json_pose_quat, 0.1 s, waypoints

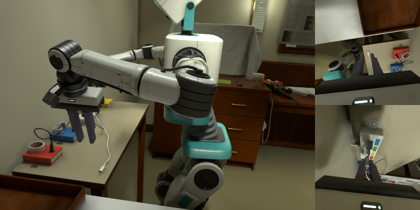R 552 -127 84, 2 71 -71, -100 3 0, 15. L 332 414 187, -1 -30 -95, 100 -3 0, 26. Base. Camera 62 1032 527, 10 -94 -34, -99 -12 5
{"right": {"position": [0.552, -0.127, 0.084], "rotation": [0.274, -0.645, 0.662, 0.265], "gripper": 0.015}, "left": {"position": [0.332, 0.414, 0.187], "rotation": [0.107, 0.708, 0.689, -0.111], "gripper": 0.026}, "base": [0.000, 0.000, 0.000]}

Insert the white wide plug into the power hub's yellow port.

{"right": {"position": [0.552, -0.127, 0.085], "rotation": [0.274, -0.645, 0.663, 0.265], "gripper": 0.000}, "left": {"rotation": [0.108, 0.708, 0.688, -0.113]}}
